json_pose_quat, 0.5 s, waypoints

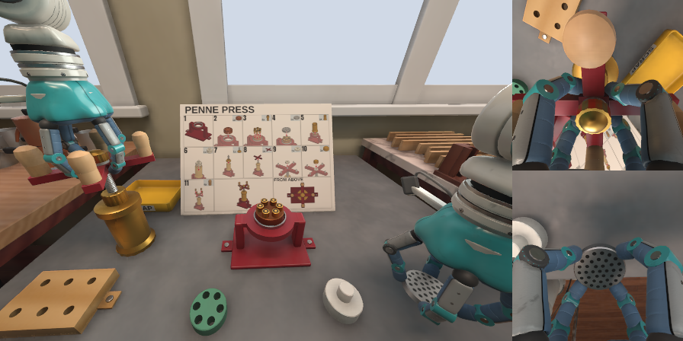R 290 -225 67, 1 -1 -100, -70 -72 0, 43, tips 0 -29 122, 32 0 122, 0 27 121, -25 0 122. L 423 257 181, 0 -1 -100, 22 97 -1, 29, tips 0 19 122, 23 0 122, 0 -23 122, -19 0 122. Base. Head 0 28. Camera 168 0 308, 88 0 -47, 0 -100 0
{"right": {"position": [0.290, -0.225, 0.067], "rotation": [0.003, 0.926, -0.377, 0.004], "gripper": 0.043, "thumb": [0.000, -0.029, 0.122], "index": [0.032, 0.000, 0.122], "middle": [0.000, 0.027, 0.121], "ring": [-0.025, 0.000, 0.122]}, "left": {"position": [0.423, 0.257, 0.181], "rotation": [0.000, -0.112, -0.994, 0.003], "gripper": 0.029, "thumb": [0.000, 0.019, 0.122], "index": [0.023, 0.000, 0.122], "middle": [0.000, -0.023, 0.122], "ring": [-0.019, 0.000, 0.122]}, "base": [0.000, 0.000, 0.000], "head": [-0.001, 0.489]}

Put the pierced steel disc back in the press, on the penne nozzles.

{"right": {"position": [0.327, -0.162, 0.132], "gripper": 0.028, "thumb": [0.000, 0.004, 0.102], "index": [-0.017, 0.000, 0.087], "middle": [0.000, -0.017, 0.087], "ring": [0.019, 0.000, 0.086]}, "left": {"position": [0.423, 0.257, 0.183], "rotation": [0.000, -0.112, -0.994, 0.004], "gripper": 0.014, "thumb": [0.002, -0.008, 0.104], "index": [-0.024, -0.005, 0.072], "middle": [0.005, 0.024, 0.071], "ring": [0.018, -0.008, 0.091]}}
